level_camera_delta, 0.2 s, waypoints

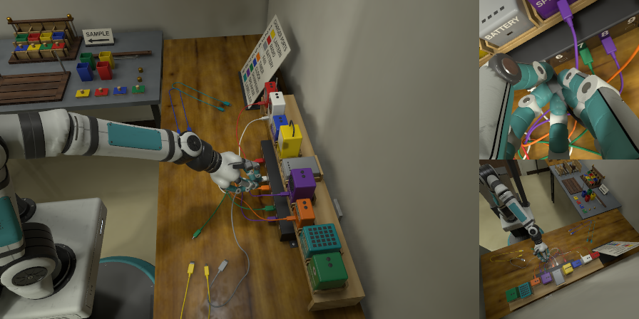R 43 772 534, 69 72 9, -69 69 -21, 12, tips 0 -23 147, 11 -4 150, 5 8 148, -6 8 147, -12 -4 149. Base. Camera 906, 1 78 63, 100 -1 0

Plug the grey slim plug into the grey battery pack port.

R518505536505509510488t500509496i481507488m491487490r510488491l518506489 B500500500
